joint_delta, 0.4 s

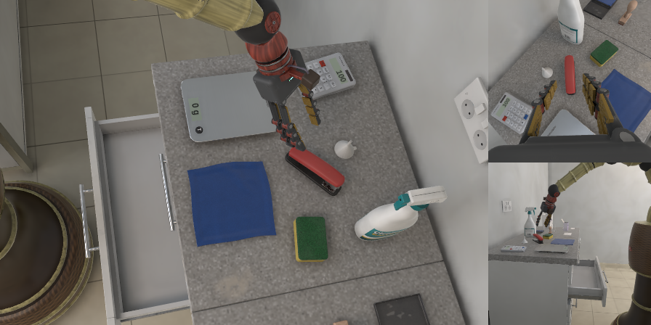R joints -4 34 37 56 -46 37 -91, 852 -67 435, 40 -41 -82, -77 -64 -6, 58. Torso joints 333. Camera 535 -436 1315, 19 33 -92, 97 -20 12

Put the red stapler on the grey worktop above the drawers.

done
